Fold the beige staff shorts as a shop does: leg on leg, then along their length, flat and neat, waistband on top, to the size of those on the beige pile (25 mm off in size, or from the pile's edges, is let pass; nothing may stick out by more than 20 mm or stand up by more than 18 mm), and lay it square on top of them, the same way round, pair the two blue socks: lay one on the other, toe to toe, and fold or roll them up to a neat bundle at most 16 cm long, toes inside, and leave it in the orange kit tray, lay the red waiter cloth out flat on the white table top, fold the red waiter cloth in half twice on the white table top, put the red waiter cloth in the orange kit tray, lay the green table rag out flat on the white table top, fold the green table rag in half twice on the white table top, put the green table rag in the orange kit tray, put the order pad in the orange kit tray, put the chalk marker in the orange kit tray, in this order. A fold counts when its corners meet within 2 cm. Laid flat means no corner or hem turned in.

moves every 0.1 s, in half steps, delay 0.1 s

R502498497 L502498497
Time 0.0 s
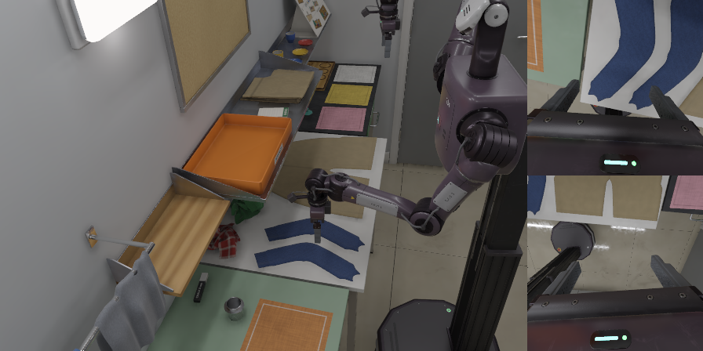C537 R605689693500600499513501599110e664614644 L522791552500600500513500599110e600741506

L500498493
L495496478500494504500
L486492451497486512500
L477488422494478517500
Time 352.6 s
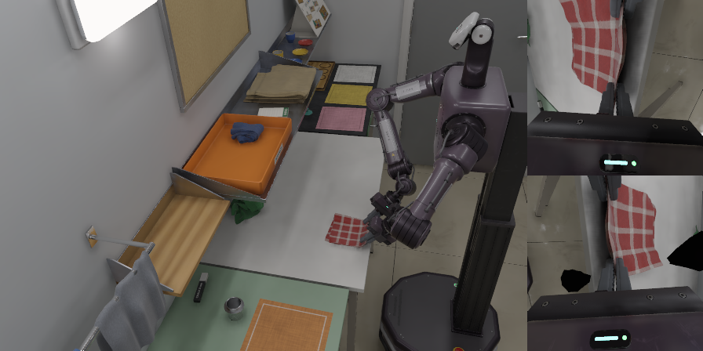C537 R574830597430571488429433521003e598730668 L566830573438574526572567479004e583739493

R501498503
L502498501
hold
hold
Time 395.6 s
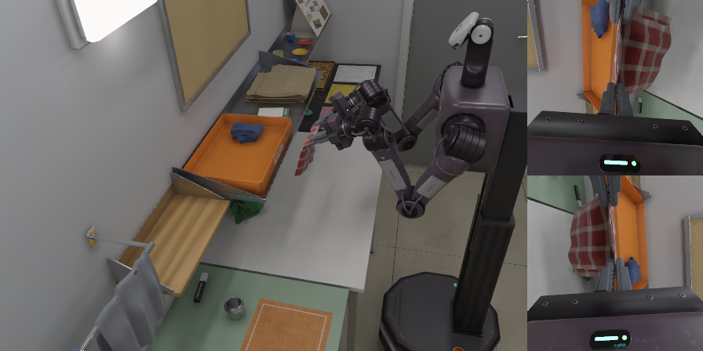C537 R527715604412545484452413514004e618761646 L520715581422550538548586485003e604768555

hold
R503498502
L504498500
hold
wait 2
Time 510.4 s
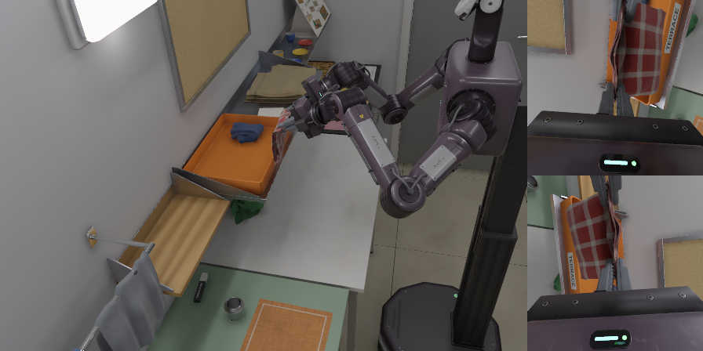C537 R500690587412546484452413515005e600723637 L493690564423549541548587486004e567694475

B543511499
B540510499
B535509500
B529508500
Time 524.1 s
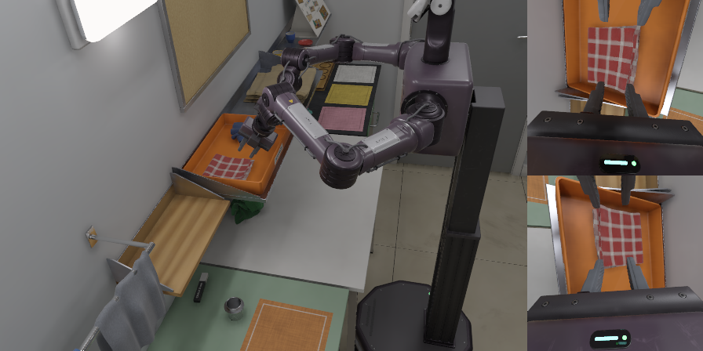C537 R475712591441577476420446525035e562671666 L468712568454583533580554476032e535669483

B464455499
B462452499
B462452500
B464455500
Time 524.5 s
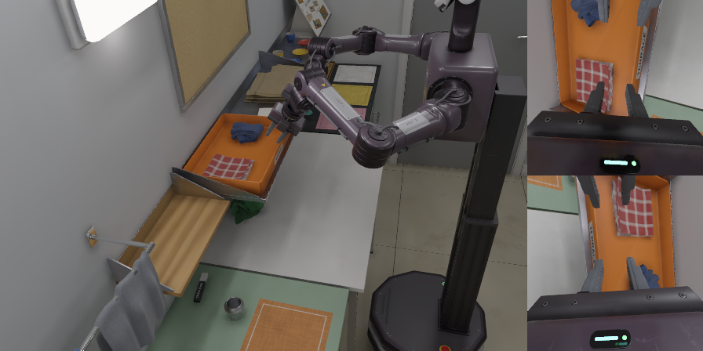C537 R499711608440576476420445525035e582671680 L491711586453582532580555475032e554669498

B468460499
L499500497 B473467499
B480475500
B488485500
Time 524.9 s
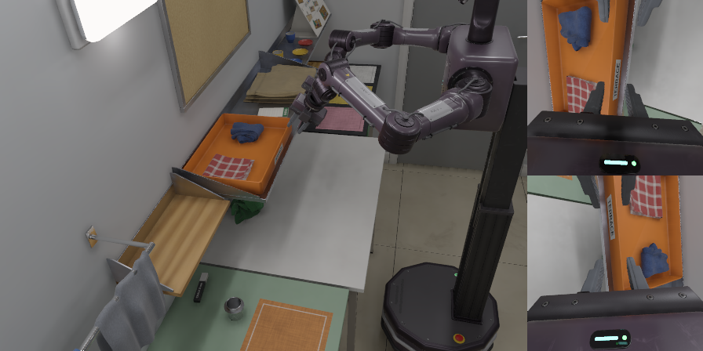C537 R516711620440576476420446525035e601671693 L509711598453582532580555475032e573670511

hold
hold
hold
hold
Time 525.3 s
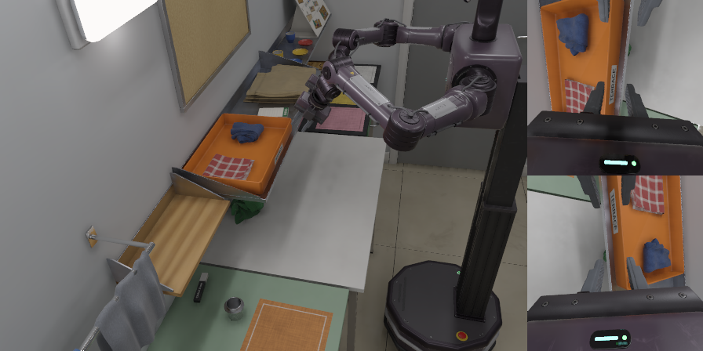C537 R518712621441577476420446525035e605671695 L510712599454583532580555475032e577670514

hold
hold
hold
R503498502
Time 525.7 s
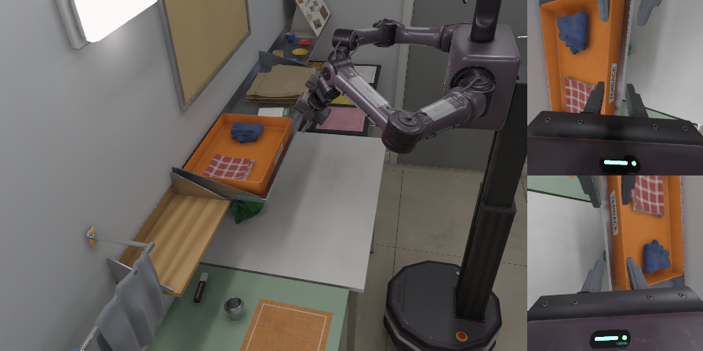C537 R519711621440577476420446525035e605671696 L511711599454582532580555475032e577669513

hold
hold
R505504508501500503500 L503504499501500503503
R512510519502500504500 L506508501500498504505
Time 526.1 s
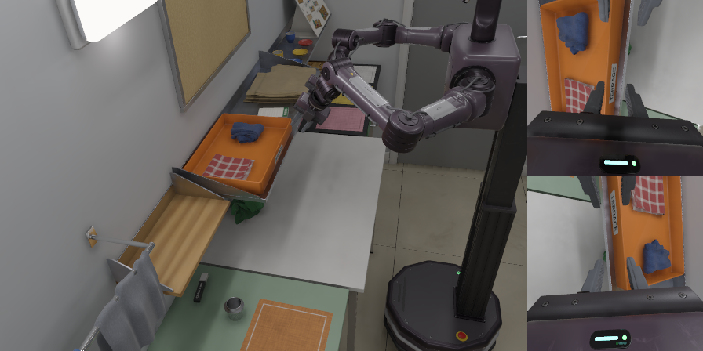C537 R518712621440577476420445525035e605671695 L510712599454582533580555475032e577670513

R517524534505502508500 L509520505499498509500
R520536548509504512500 L507534507500498514503
R524548557509504515500 L506546506499496516500
R525552562510502518500 L506552506501494517503
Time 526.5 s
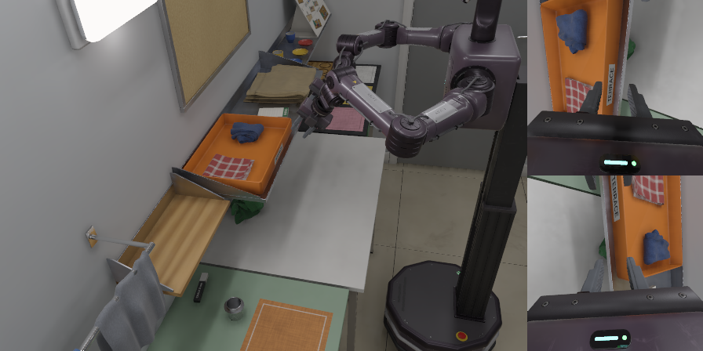C537 R521718629434573481425439524035e609675702 L511718599447578532576561477039e579672511

R525554565510502518500 L506554509501496517500
R530550566508502514500 L506552509499496513500
R532546567505502510500e556518554 L507552507497496508500
R533544568504502509500e560512551 L510550511498498503500
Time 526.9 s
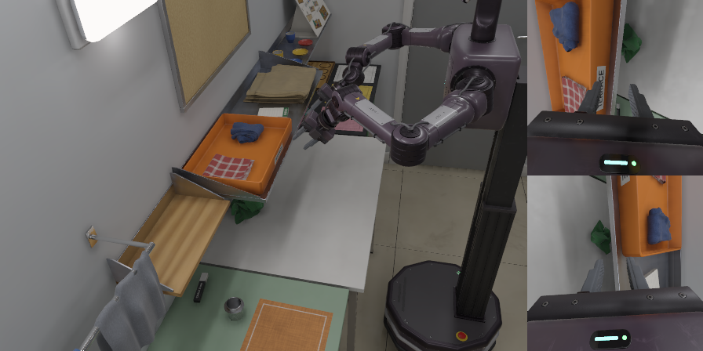C537 R527730643426566487433429520035e619682715 L511730601437572529570569479042e581678509

R536544567502500508500 L510552514497498501500
R539544566500500507500 L509552515496498500504
R542542566501500506500 L510550518496496500500
R544540565503500507500 L510550518497496501505
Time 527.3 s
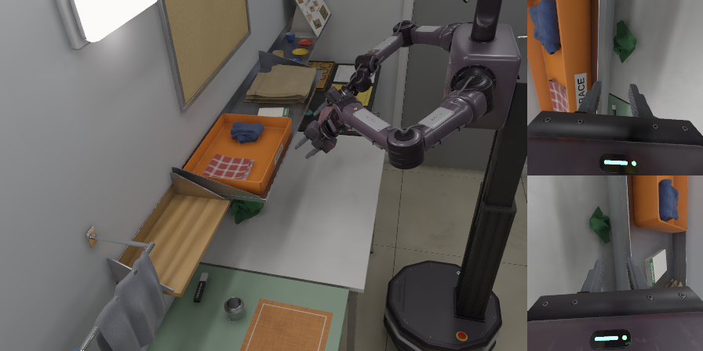C537 R534740658422562488437425520035e634685726 L513742603437573526570568479042e580682512

R547538564502500508500 L512550519497498501500e486516527
R553536563502500508500 L512550522497498501506
R553534563500500507500 L512548522496496500500
R553532563501500506500 L514548523
